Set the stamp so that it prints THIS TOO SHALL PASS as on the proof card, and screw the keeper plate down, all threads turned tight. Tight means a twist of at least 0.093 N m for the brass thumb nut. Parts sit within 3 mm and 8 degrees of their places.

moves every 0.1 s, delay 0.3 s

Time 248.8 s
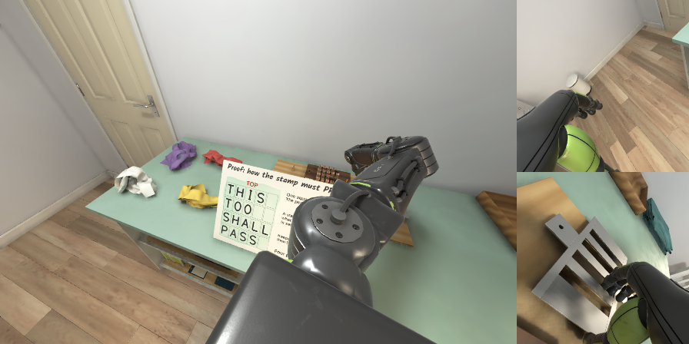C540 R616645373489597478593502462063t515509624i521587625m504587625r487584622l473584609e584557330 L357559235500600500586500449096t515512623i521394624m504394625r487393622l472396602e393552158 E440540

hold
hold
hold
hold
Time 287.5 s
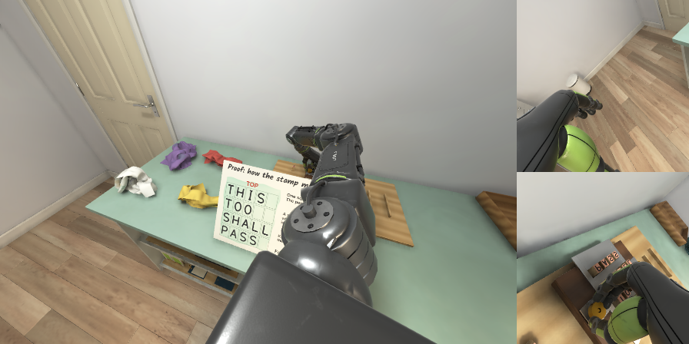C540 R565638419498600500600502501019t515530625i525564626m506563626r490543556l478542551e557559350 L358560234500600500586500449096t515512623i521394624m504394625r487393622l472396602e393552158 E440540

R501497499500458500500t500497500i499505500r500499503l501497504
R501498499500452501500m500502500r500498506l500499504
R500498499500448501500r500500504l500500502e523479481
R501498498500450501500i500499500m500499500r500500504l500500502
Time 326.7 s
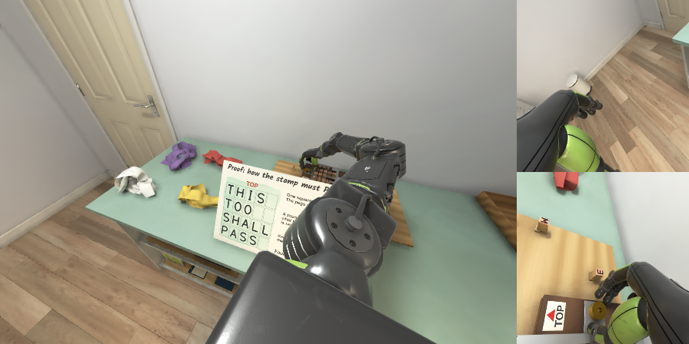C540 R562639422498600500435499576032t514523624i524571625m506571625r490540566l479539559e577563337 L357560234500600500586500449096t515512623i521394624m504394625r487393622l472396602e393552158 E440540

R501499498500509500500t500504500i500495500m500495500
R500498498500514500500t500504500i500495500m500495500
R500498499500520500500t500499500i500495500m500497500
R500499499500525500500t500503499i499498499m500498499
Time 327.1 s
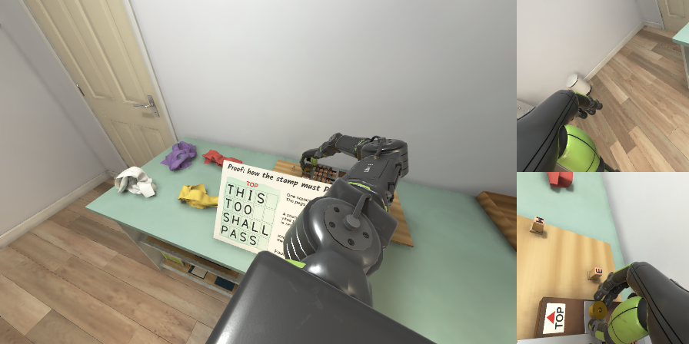C540 R562639422498600500440499580022t515528624i524565625m506565625r490540566l479539559e577562336 L357560234500600500586500449096t515512623i521394624m504394625r487393622l472396602e393552158 E440540

R497497501501528501500t501510497i499497498m500495497r500500498l500500499
R489492505502528504500t502517495i499494497m499492496r500500497l501500497
R483489508503524506500t502518495i499494498
R477486511504521509500t503518495r500500497l501501497
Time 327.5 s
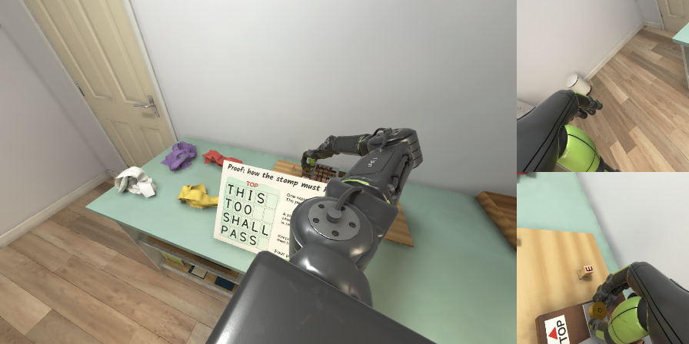C540 R562639422498600499469500595019t515529624i524562625m506563626r490540566l479539559e579555335 L357560234500600500586500449096t515512623i521394624m504394625r487393622l472396602e393552158 E440540

R487494504501519505500t501509497r500500497l500500497
R518513486494521494500t500504499i500497500m500497500r500500497l500500498
R526517483493526492500t500502500r500500497l500500498
R495494503502497502500t499493504i501501502m501501503r500500505l500500505
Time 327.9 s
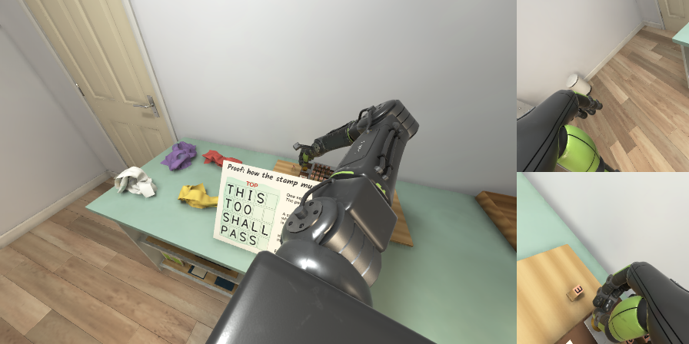C540 R555635426490599505503495600000t517545620i523556623m505556622r490540562l479539555e569540342 L357560234500600500586500449096t515512623i521394624m504394625r487393622l472396602e393552158 E440540

R490494506t498493504i500504501m501502503e504502498 Le501500500
Rt499496503i500505501m501500502e519514490
R500502496t499501501m500496500
Rt500503500m500497501
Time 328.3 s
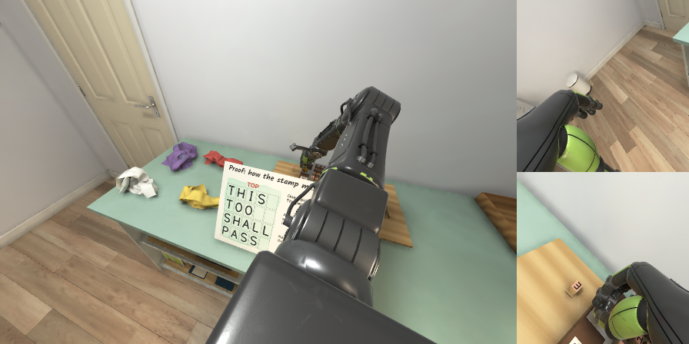C540 R557636426493600505508495600002t516540623i524557625m506556625r491540564l479539558e564538345 L358561235500600500586500449096t515512623i521394624m504394625r487393622l472396602e394553158 E440540

Rt500494500i500502500m500509500
R500496499t500483500i500509500m500518500
R502493498i500509500
R505492497500503500500
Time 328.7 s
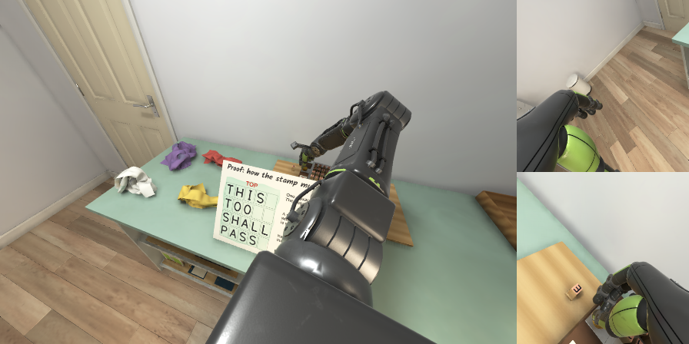C540 R556635425492600504507497600001t515541624i524561625m506553625r490540566l479539559e567539343 L357559235500600500586500449096t515512623i521394624m504394625r487393622l472396602e393552158 E440540

R508493496500505500500
R508495496500506500500
R506496496501506500500
R504498497501505500500
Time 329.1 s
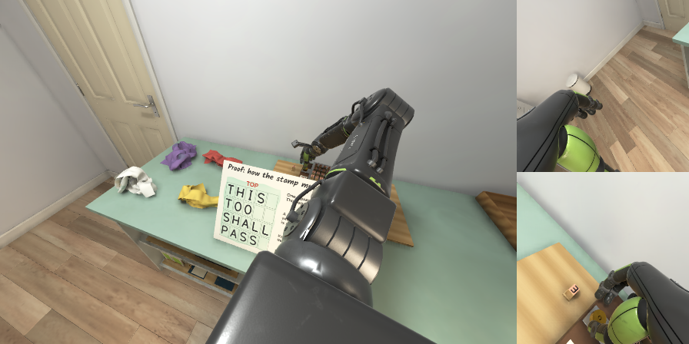C540 R558633425492600504511497599031t515524624i524570625m506571625r490540566l479539559e567536342 L358560234500600500586500449096t515512623i521394624m504394625r487393622l472396602e393552158 E440540

R503498498500504500500
R502498498500502500500
hold
hold
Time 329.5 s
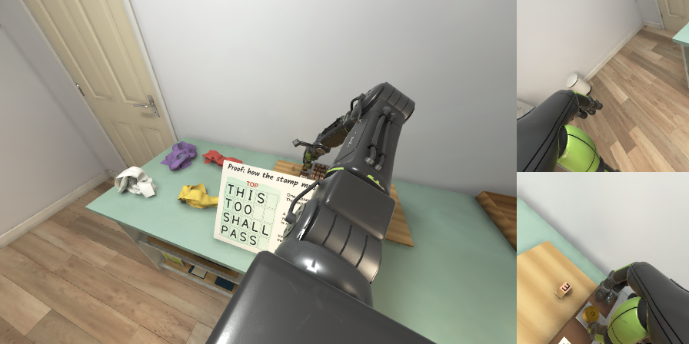C540 R560633424492600505518497598032t515524624i524570625m506571625r490540566l479539559e566534342 L357560235500600500586500449096t515512623i521394624m504394625r487393622l472396602e393552158 E440540

hold
L500500498
Re500501499 L500503498e500502500
Re500502498 L501507498e500507500
R500498498e500503497 L501510498e500511501
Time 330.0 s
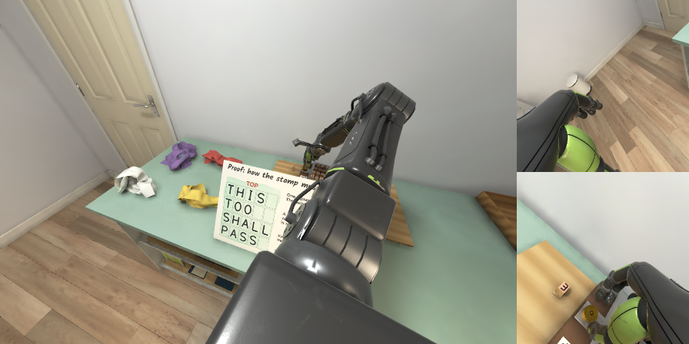C540 R561632424492600505519497598032t515524624i524570625m506571625r490540566l479539559e566534342 L357560235500600500586500449096t515512623i521394624m504394625r487393622l472396602e393552158 E440540

Re501504496 L500513498e500514501
Re503507494 L500515498e500516501
Re504509493 L500517499e500518501
Re505510492 L501518499e500519501
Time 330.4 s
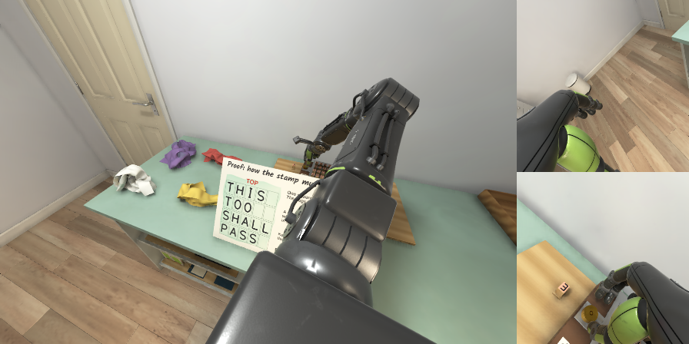C540 R561629424492600505519497598032t515524624i524570625m506571625r490540566l479539559e566531341 L357560234500600500586500449096t515512623i521394624m504394625r487393622l472396602e393551158 E440540

Re506511492 L501518499e500519501
R500498499e506512492 L500518498e500519500
Re505512493 L500517498e500518500
R499499499e504510494 L500514499e500515501
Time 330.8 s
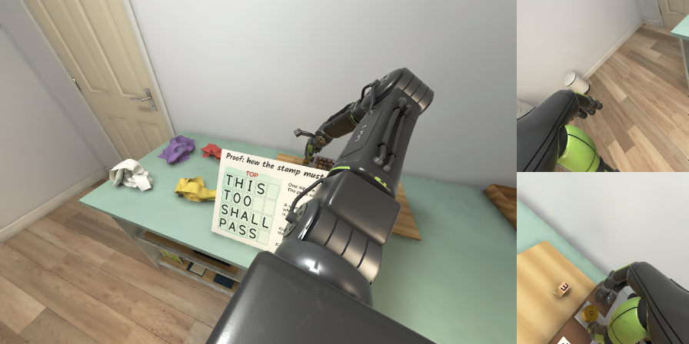C540 R561619424492600505519496598032t515524624i524570625m506571625r490540566l479539559e568527338 L358560235500600500586500449096t515512623i521394624m504394625r487393622l472396602e393552158 E440540

Re504509496 L500511499e500512501
Re503506497 L500508499e500508500
L500505499e500505500
hold
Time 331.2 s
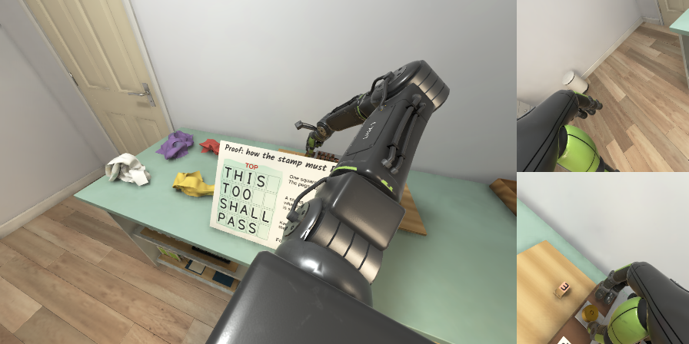C540 R560613424492600505519497598032t515524624i524570625m506571625r490540566l479539559e570524335 L357559235500600500586500449096t515512623i521394624m504394625r487393622l472396602e393551158 E440540

hold
hold
R500499499 L500501499
Re501503499 L500504499e500504500
R500498499e502506497 L499508498e500508500
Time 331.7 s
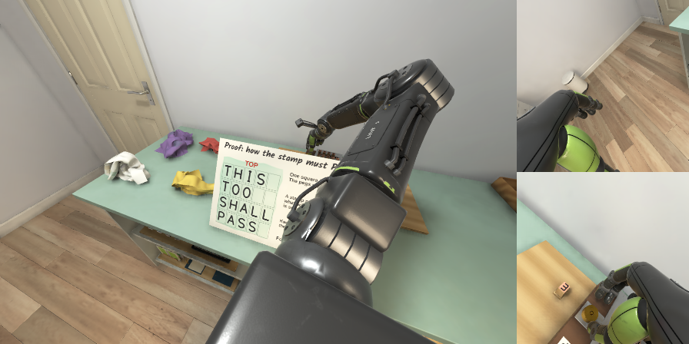C540 R560611424492600505519497598032t515524624i524570625m506571625r490540566l479539559e571524334 L357560235500600500586500449096t515512623i521394624m504394625r487393622l472396602e393552158 E440540

Re503509495 L500512498e500513500
Re503512494 L500514499e500516501
Re503513493 L500516499e500517501
Re504513494 L500517499e500517501
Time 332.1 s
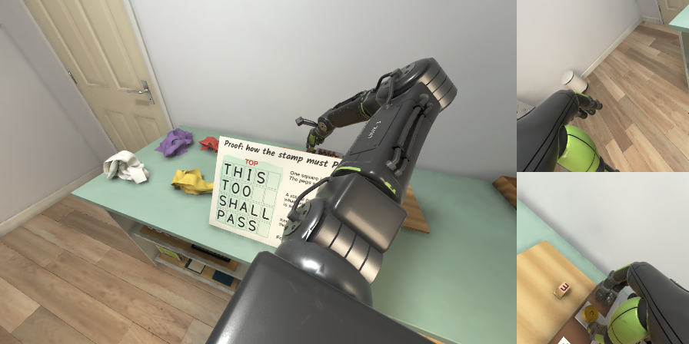C540 R560609424492600505519497598032t515524624i524570625m506571625r490540566l479539559e571522334 L357560234500600500586500449096t515512623i521394624m504394625r487393622l472396602e393551158 E440540

Re503512495 L500516499e500516500
R499499500e502511496 L500513499e500514500
Re502509498 L499510499e500510500
L499505499e500506500
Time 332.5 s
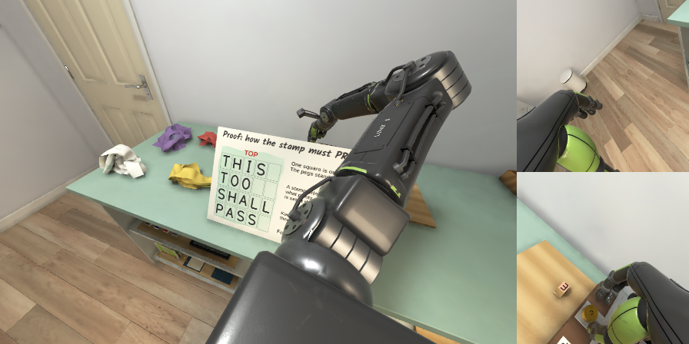C540 R560601424492600505519496598032t515524624i524570625m506571625r490540566l479539559e572520331 L357560235500600500586500449096t515512623i521394624m504394625r487393622l472396602e393551158 E440540

R500499499
hold
hold
hold
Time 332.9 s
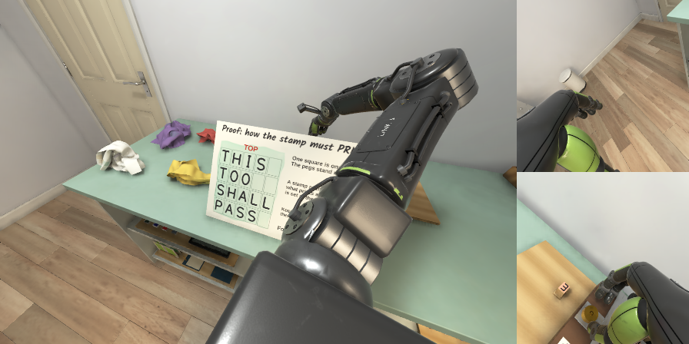C540 R560597424492600505519497598032t515524624i524570625m506571625r490540566l479539559e573519329 L357559235500600500586500449096t515512623i521394624m504394625r487393622l472396602e393551158 E440540

R499500500499496499500
R498502501498492497500
R498505501497491497500
R498507500497491497500
R499509500498493498500
